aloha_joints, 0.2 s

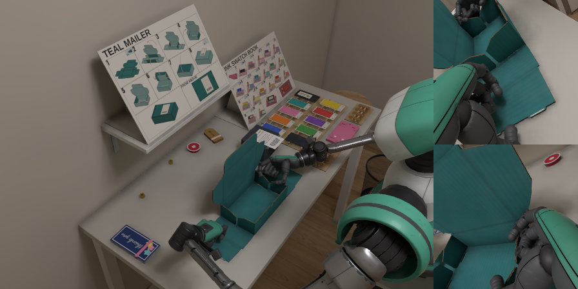R joints 32 58 -57 104 134 -10 -3, 484 -79 62, -1 94 -34, 100 -1 -3, 35, tips 15 11 112, 15 78 113, 6 44 74, -10 40 66, -21 39 60. L joints 35 44 -27 81 93 -83 -78, 481 233 15, 0 -14 -99, -1 99 -14, 28, tips 16 -17 107, 16 -76 107, 6 -44 74, -10 -40 66, -21 -39 60. Torso joints 255. Base. Camera -14 855 1112, 47 -60 -64, -80 -60 -1
[0.609, 0.761, -0.465, 1.421, 1.624, -1.449, -1.365, 0.29, 0.016, -0.017, 0.107, 0.016, -0.076, 0.107, 0.006, -0.044, 0.074, -0.010, -0.040, 0.066, -0.021, -0.039, 0.060, 0.562, 1.006, -0.989, 1.814, 2.332, -0.168, -0.054, 0.36, 0.015, 0.011, 0.112, 0.015, 0.078, 0.113, 0.006, 0.044, 0.074, -0.010, 0.040, 0.066, -0.021, 0.039, 0.060, 0.255, 0.000, 0.000, 0.000]

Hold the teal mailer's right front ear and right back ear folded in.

[0.619, 0.749, -0.473, 1.400, 1.615, -1.448, -1.374, 0.29, 0.016, -0.017, 0.107, 0.016, -0.076, 0.107, 0.006, -0.044, 0.074, -0.010, -0.040, 0.065, -0.021, -0.039, 0.059, 0.540, 0.979, -0.978, 1.780, 2.340, -0.191, -0.068, 0.40, 0.009, 0.012, 0.111, 0.009, 0.085, 0.113, 0.006, 0.044, 0.074, -0.010, 0.040, 0.065, -0.021, 0.039, 0.060, 0.255, 0.000, 0.000, 0.000]
